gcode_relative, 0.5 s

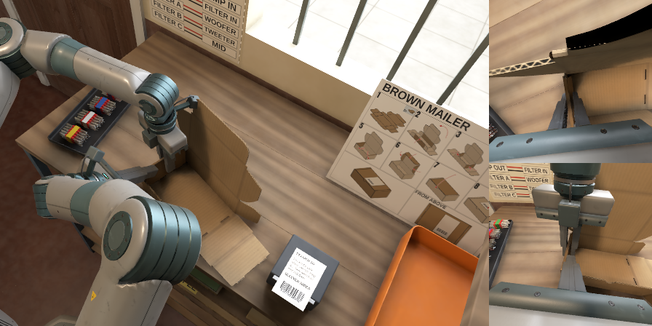R 517 223 69, 80 16 -58, 16 -99 -5, 0. L 571 239 36, 1 0 -100, 9 -100 1, 13. Base. Camera 334 -270 888, 40 39 -83, 80 -60 10

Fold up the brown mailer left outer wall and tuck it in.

T1 G91 G1 X0.2 Y0.6 Z-0.3 A0.0 B0.0 C0.0 S0.1
T2 G91 G1 X0.0 Y0.3 Z-0.1 A0.0 B0.0 C0.0 S8.2
